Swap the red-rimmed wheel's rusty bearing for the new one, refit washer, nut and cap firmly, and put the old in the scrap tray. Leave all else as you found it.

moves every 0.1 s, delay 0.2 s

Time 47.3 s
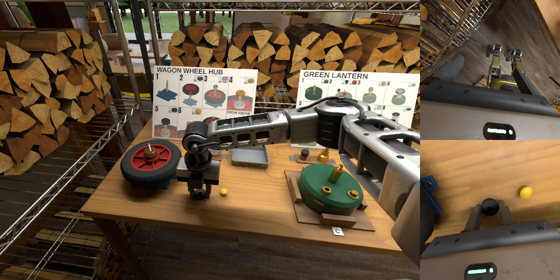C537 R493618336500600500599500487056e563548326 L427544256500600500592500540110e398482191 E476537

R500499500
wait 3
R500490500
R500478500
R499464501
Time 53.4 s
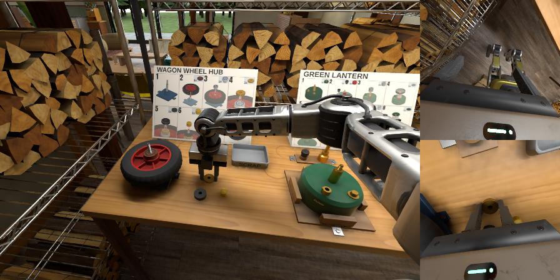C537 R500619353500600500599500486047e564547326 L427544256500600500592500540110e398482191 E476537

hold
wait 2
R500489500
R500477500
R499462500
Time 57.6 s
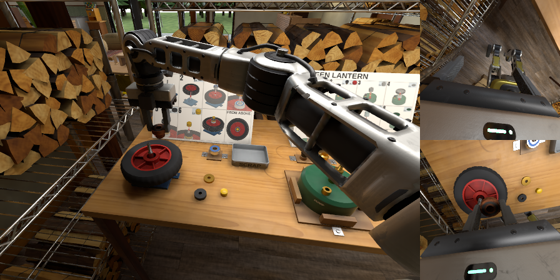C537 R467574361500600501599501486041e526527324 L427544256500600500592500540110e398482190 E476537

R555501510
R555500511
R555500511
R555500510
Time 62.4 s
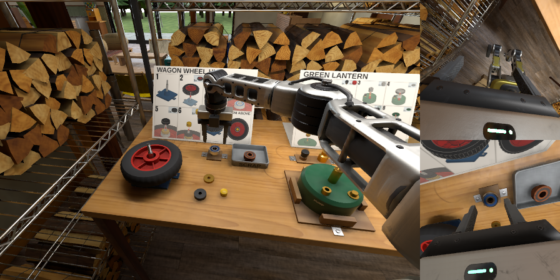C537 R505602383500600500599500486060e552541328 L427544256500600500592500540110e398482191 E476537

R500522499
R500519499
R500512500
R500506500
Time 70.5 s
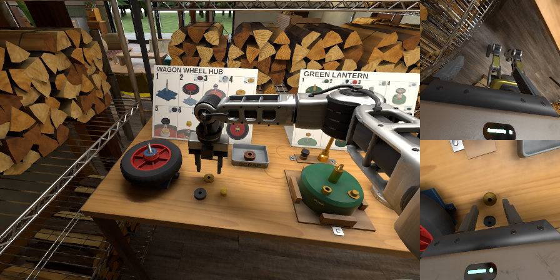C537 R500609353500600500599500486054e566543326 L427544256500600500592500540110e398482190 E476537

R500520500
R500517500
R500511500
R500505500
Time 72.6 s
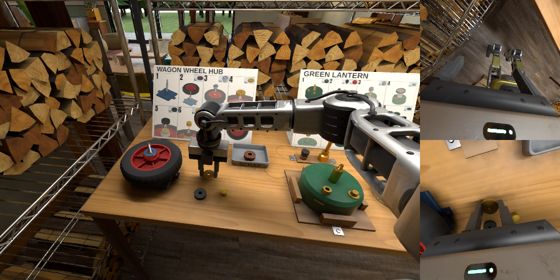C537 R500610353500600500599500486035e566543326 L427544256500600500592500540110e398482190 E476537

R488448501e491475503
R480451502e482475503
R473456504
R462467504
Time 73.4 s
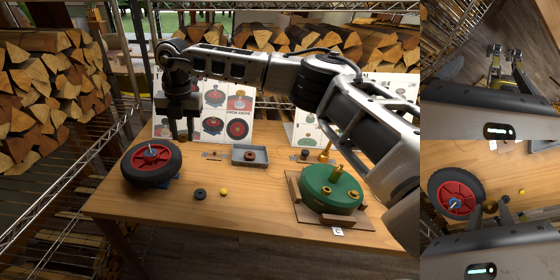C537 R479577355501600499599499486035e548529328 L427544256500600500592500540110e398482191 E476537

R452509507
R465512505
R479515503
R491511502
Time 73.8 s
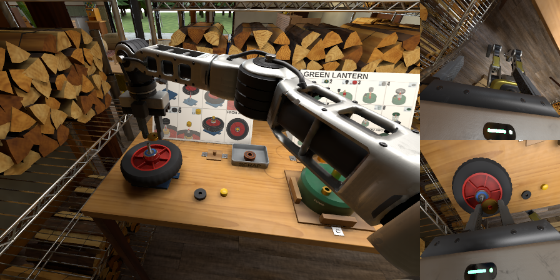C537 R458579358501600499599499486035e522529322 L427544256500600500592500540110e398482191 E476537

R497505501
hold
hold
hold
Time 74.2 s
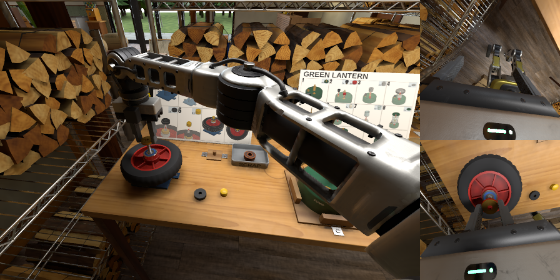C537 R454583359500600500599500486035e514531319 L427544256500600500592500540110e398482191 E476537

R500501501
R500503501
R500505501
R500506500
R500506500
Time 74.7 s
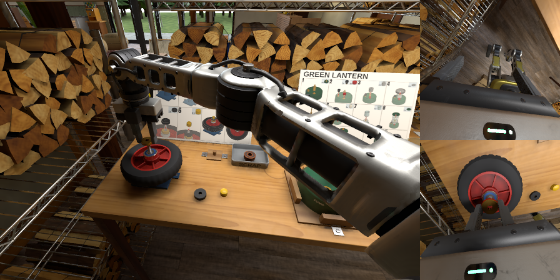C537 R454584359500600500599500486035e514532319 L427544256500600500592500540110e398482191 E476537

R500506500
R500505500
R500505500
R500505500
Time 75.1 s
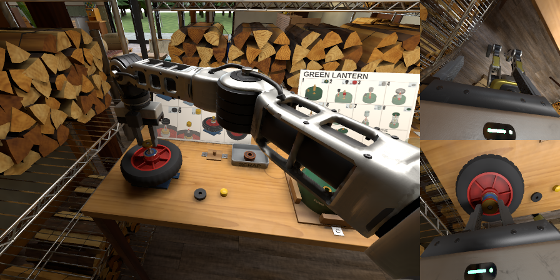C537 R454587359500600500599500486035e514533319 L427544256500600500592500540110e398482191 E476537

R500506500
R500506500
R500506500
R500505500
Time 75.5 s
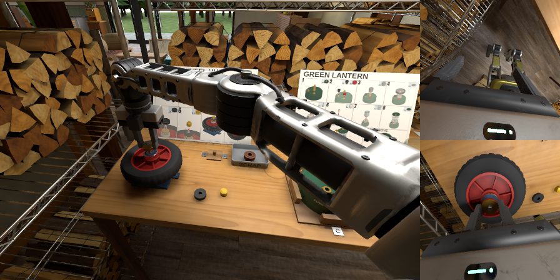C537 R454589359500600500599500486035e514534319 L427544256500600500592500540110e398482191 E476537

R500505500
R500505500
R500506500
R500506500
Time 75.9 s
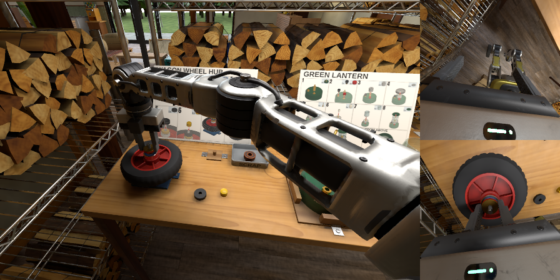C537 R454591359500600500599500486035e514535319 L427544256500600500592500540110e398482191 E476537

R500506499
hold
R500503499
hold
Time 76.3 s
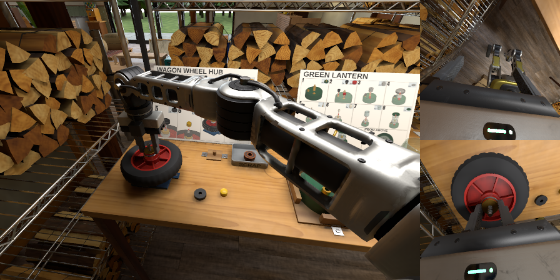C537 R454593359500600500599500486035e514536319 L427544256500600500592500540110e398482191 E476537

hold
R500500500500500500500
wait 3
R500500500500500500519
hold
hold
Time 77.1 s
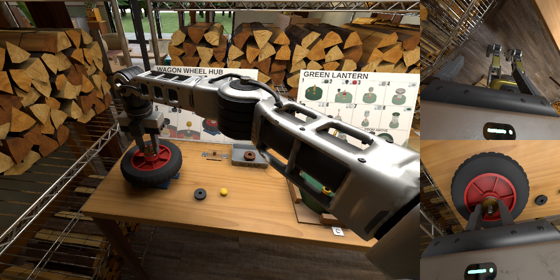C537 R454593359500600500599500486035e514536319 L427544256500600500592500540110e398482191 E476537

hold
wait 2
R500493500
R501483499
R506471496
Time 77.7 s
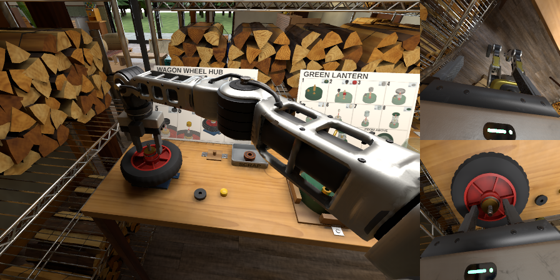C537 R454593359500600500599500486054e514536319 L427544256500600500592500540110e398482191 E476537

R514466493
R525474487
R535486480499500500503
R541495476
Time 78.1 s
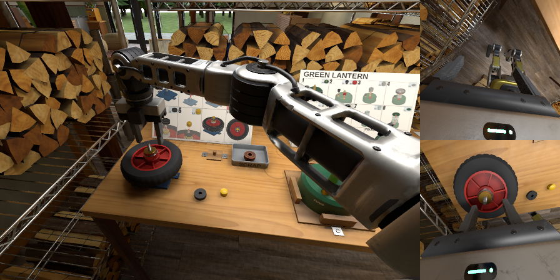C537 R460580356500600501599500486054e525530324 L427544256500600500592500540110e398482191 E476537

R544499475
R544506474
R544514475
R538526478
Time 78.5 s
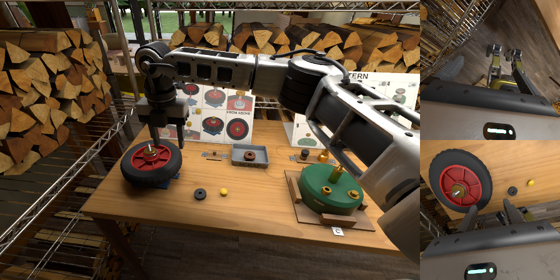C537 R476579347500600501599500486057e542529328 L427544256500600500592500540110e398482191 E476537

R531536482
R522544487
R513547492
R507542496500500500500
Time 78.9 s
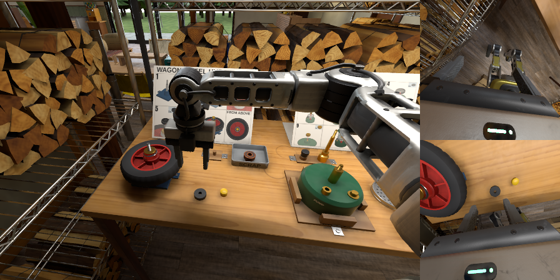C537 R490591338500600500599500486057e561534327 L427544256500600500592500540110e398482191 E476537

R503530498
R501517499
hold
hold
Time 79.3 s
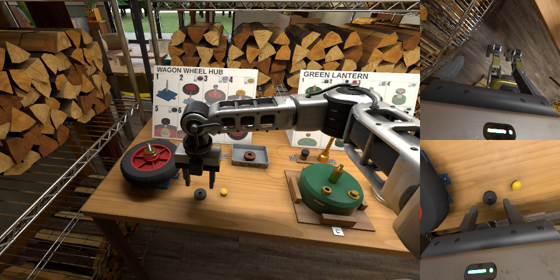C537 R493607336500600500599500486057e564543326 L427544256500600500592500540110e398482191 E476537

hold
hold
R500506501
R500513501
R500520500
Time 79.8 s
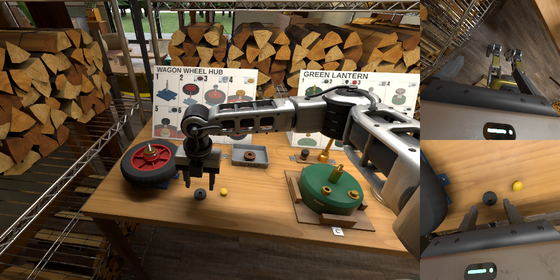C537 R493608336500600500599500486057e564543326 L427544256500600500592500540110e398482191 E476537

R500523500
R500519500
R500513500
R500506500
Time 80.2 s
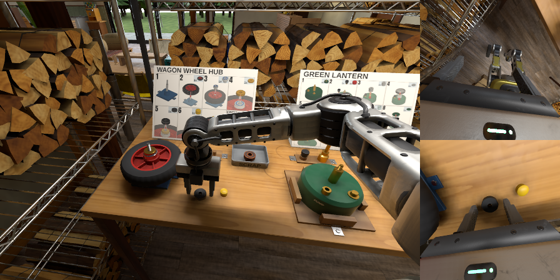C537 R493617336500600500599500486057e563547326 L427544256500600500592500540110e398482191 E476537

hold
hold
R500500500500500500460
R500500500500500500460
R500500500500500500460
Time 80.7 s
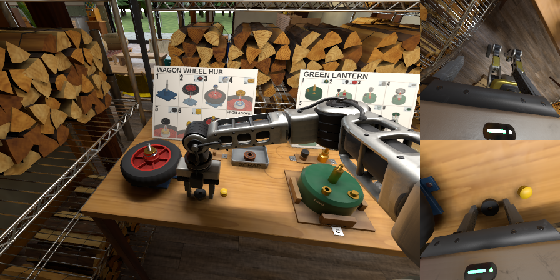C537 R493618336500600500599500487057e563548326 L427544256500600500592500540110e398482191 E476537

R500500500500500500490
R500500500500500500490
R500500500500500500490
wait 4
R500490500
R500479500
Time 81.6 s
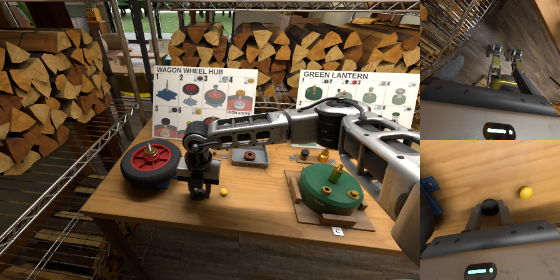C537 R493618336500600500599500487035e563548326 L427544256500600500592500540110e398482191 E476537

R499464501500496500500
R497454502500491500500e500475503
R494449503500489500500
R490449505499488499500
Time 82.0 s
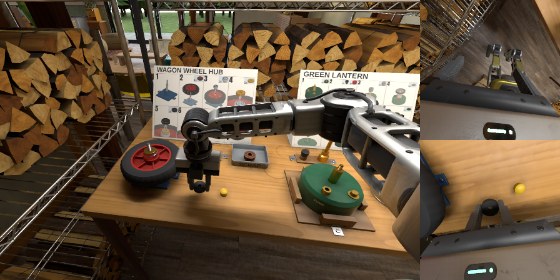C537 R493607337500600500600501490035e564544326 L427544256500600500592500540110e398482191 E476537

R484451509499488499500
R477456513500488500500
R468466518500488500500
R460477522500487500500
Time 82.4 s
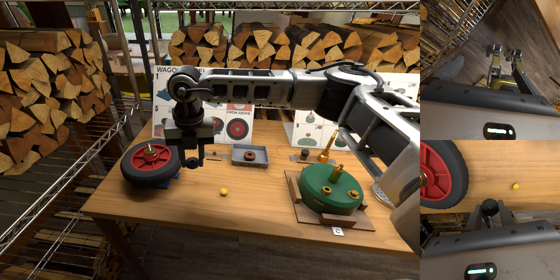C537 R486583341500600500599500510035e557531328 L427544256500600500592500540110e398482191 E476537

R455489525501487500500
R454497526501488501500
R458504525501489501500
R461508523501490500500
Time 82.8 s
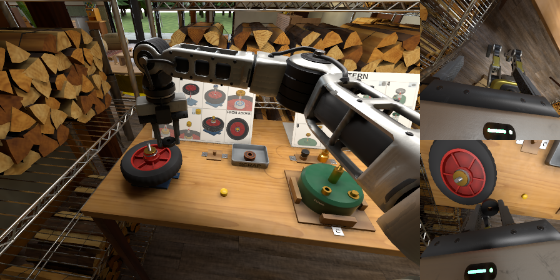C537 R468577351500600499596500529035e535528326 L427544256500600500592500540110e398482191 E476537

R470511518501489500500
R480514512501488500500
R490513507501491500500
hold
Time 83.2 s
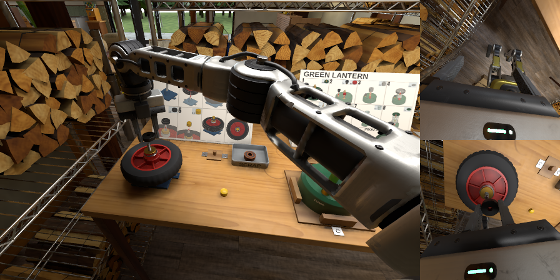C537 R456580358500600499591500542035e519529321 L427544256500600500592500540110e398482191 E476537

hold
hold
R500501501
R500503501
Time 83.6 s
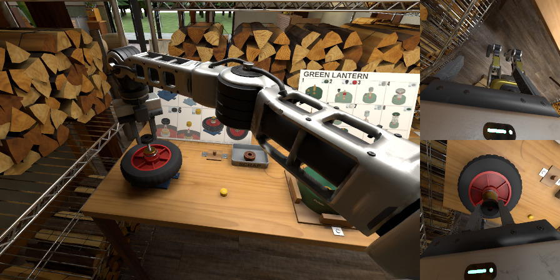C537 R454583359500600500588500547035e514531319 L427544256500600500592500540110e398482191 E476537

R500504500500500501500
R500505500
R500506501
R500506501
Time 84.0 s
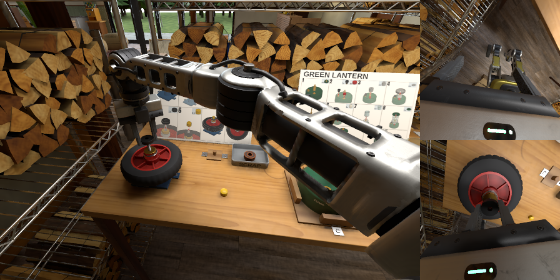C537 R454584359500600500588500547035e514531319 L427544256500600500592500540110e398482191 E476537

R500506500
R500506500
R500506500
R500505500
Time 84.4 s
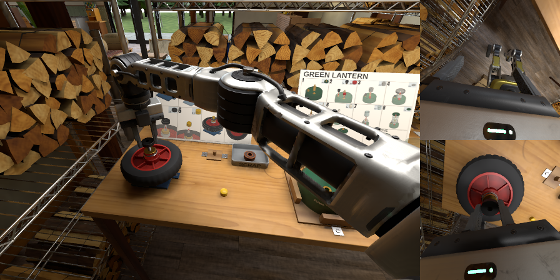C537 R454586359500600500588500547035e514533319 L427544256500600500592500540110e398482191 E476537

R500506500
R500506500
R500506500
R500504500
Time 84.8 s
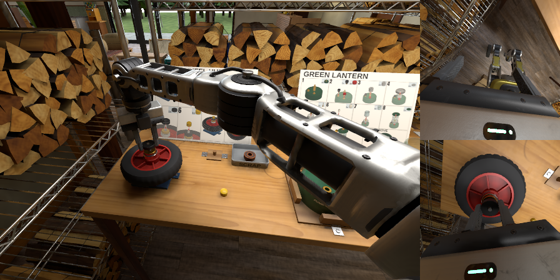C537 R454589359500600500588500547035e514534319 L427544256500600500592500540110e398482191 E476537

hold
R500500500
hold
hold
hold
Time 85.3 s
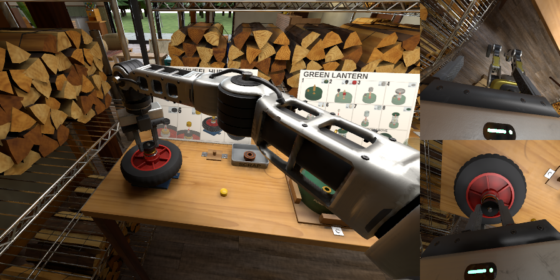C537 R454589359500600500588500547035e514534319 L427544256500600500592500540110e398482191 E476537

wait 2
R500501500500525500500
R500501500500549500500
R500502500500559500500
R500502500500560500500
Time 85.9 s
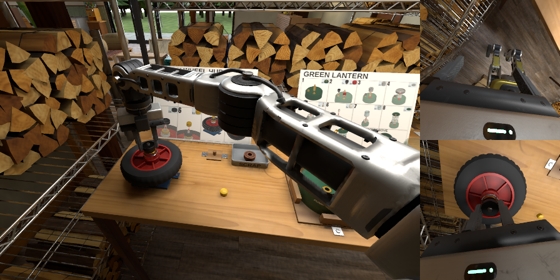C537 R454589359500600500597500524034e514534319 L427544256500600500592500540110e398482191 E476537

R500502500500561500500
R500502500500560500500
R499502500500560500500
R499502500500560500500
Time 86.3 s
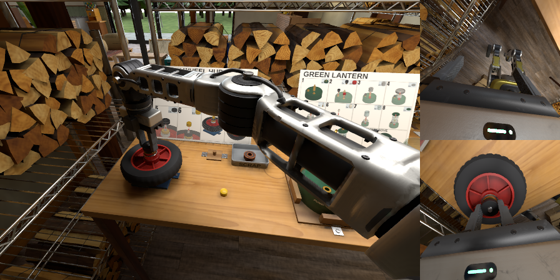C537 R454590359500600500580500440034e514534319 L427544256500600500592500540110e398482191 E476537

R499502501500560500500
R499502501499561500500
R499502501500561500500
R499502501500560500500
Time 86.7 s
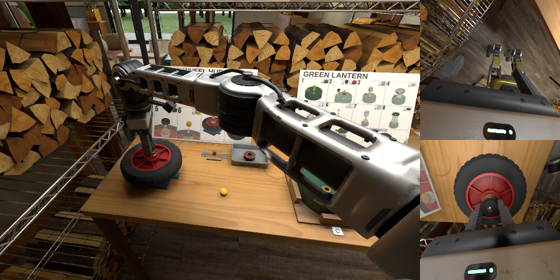C537 R454590359500600500493500400034e514534319 L427544256500600500592500540110e398482191 E476537

R499502501500560501500
R499502501500561500500
R499501502500561500500
R499501502500560501500
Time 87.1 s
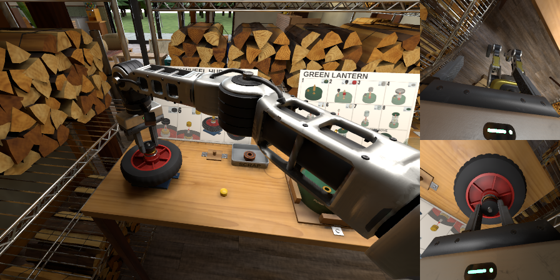C537 R454590359500600500418500443034e514534319 L427544256500600500592500540110e398482191 E476537

R499501502500560501500
R500501502500561500500
R500501502500561500500
R500501502500560501500
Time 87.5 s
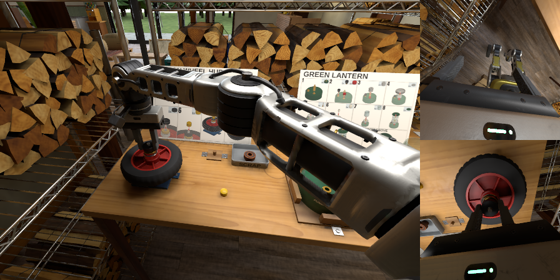C537 R454590359500600500404500527034e514534319 L427544256500600500592500540110e398482191 E476537

R500501502500560500500
R500501502500561500500
R500501502500561500500
R500501501500556500500
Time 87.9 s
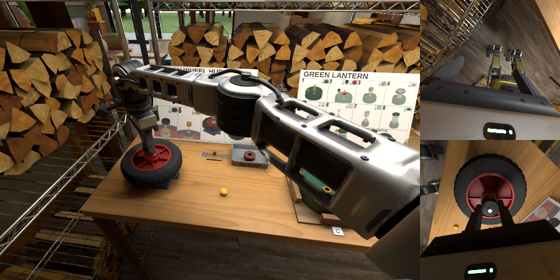C537 R454590359500600500451500587034e514534319 L427544256500600500592500540110e398482191 E476537

R500501501500536500500
hold
hold
R501501501500500500500
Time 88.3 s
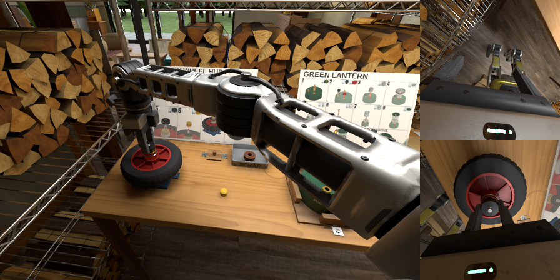C537 R454590359500600500514500599034e514534319 L427544256500600500592500540110e398482191 E476537

hold
hold
R500501501501500500518
hold
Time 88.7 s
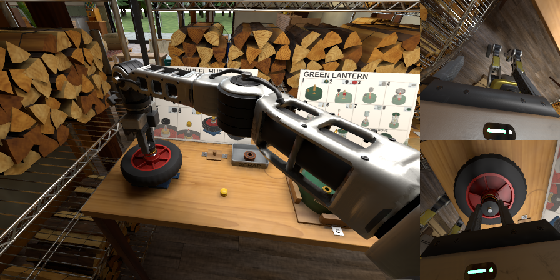C537 R454590359500600500514500599034e514534319 L427544256500600500592500540110e398482191 E476537

R500501500500500500500
hold
R500500500500496500500
R500500500500477500500
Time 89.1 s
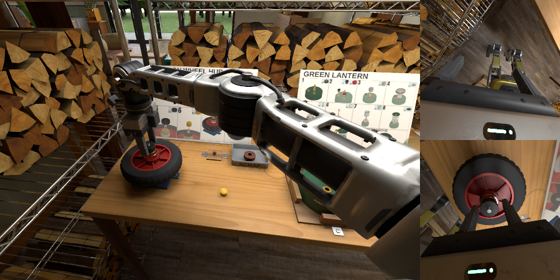C537 R454590359500600500514500599052e514535319 L427544256500600500592500540110e398482191 E476537

R500500500500456500500
R500499500500445500500
R500499500500444500500
R500500500500444500500
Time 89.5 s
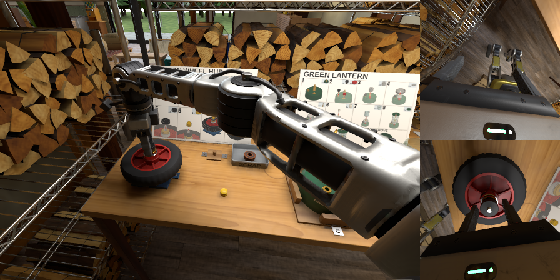C537 R454590359500600500471500596052e514535319 L427544256500600500592500540110e398482191 E476537

R500500500500443500500
R499500500500443500500
R499500500500444500500
R500500500500444500500
